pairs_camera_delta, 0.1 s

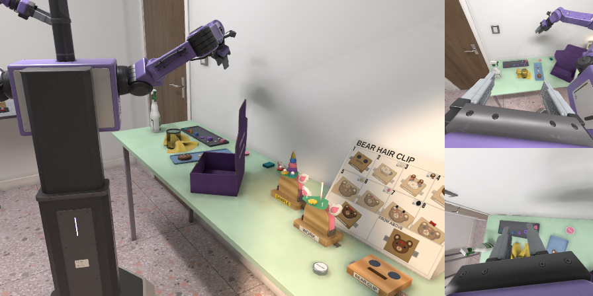R 2 -406 1752, 18 50 85, 72 52 -46, 32. L -742 -558 1565, 81 32 50, 33 46 -83, 94. Base. Camera 647, 0 -94 -34

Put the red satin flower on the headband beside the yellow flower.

R: position x=-1 y=+0 z=-2 rotation rx=+0.1 ry=+0.0 rz=-0.1 | L: position x=-1 y=+0 z=-2 rotation rx=+0.0 ry=+0.0 rz=-0.1 | base forward=+54 left=+2 turn_left=+5.3
